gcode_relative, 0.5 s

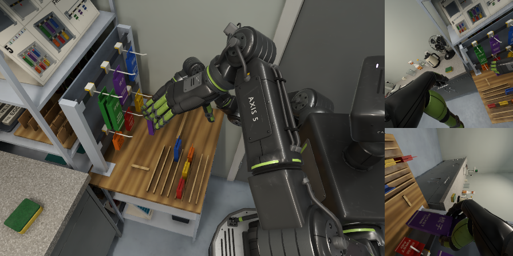R 549 -322 296, 69 -17 -71, 24 97 0, 47, tips 15 16 125, 21 77 126, 4 78 125, -12 72 122, -28 74 109. L 422 -67 582, 0 0 -100, -100 0 0, 96, tips 15 12 123, 21 -106 124, 4 -106 125, -13 -107 122, -28 -104 102. Base. Camera 418 304 1044, -2 -59 -80, -100 -2 4

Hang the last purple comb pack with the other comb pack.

T1 G91 G1 X25.1 Y-60.8 Z74.9 A0.0 B0.0 C0.0 S31.8
T1 M100 (thumb) 0.8 1.4 -0.8
